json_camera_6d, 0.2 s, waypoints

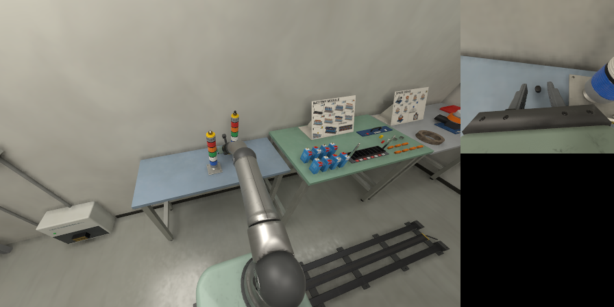R -77 -35 1189, -40 1 92, 86 -35 37, 41. Base. Camera 1590, 0 -72 -69
{"arm": {"position": [-0.077, -0.035, 1.189], "rotation": [-0.322, -0.938, -0.128, 0.860, -0.346, 0.375], "gripper": 0.041}, "base": [0.000, 0.000, 0.000]}

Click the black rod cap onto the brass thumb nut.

{"arm": {"position": [-0.082, -0.025, 1.211], "rotation": [-0.322, -0.938, -0.130, 0.860, -0.347, 0.374], "gripper": 0.041}, "base": [0.000, 0.000, 0.000]}
